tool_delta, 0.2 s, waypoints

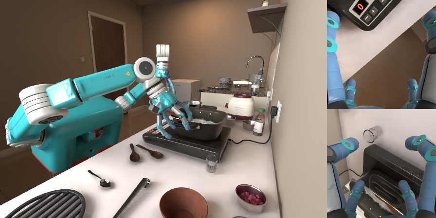R 54 191 497, 54 84 -6, -38 31 87, 82, tips 0 -47 123, 48 0 123, 0 48 123, -48 0 123. L -3 132 896, 0 100 0, -51 0 -86, 126, tips 0 73 123, 73 0 123, 0 -73 123, -73 0 123. Camera 360, 0 25 97, 100 0 0

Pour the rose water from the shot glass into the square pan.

R486483550502482471492t500504500i492500499m500494499r506500499 L501500501500500500500
